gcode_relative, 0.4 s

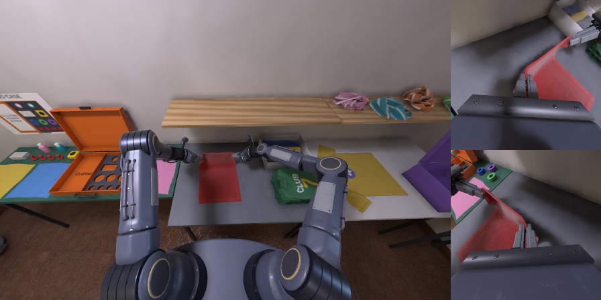R 664 -59 114, 39 67 -63, 74 -64 -21, 3. L 654 159 111, 43 -62 -66, -68 -70 22, 3. Base. Head 0 48. Camera 53 0 844, 67 0 -74, 0 -100 0

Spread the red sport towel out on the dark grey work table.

T1 G91 G1 X40.0 Y2.9 Z-40.6 A-0.2 B4.6 C-7.4 S0.0
T2 G91 G1 X40.1 Y0.6 Z-41.6 A-0.3 B3.7 C7.4 S0.0
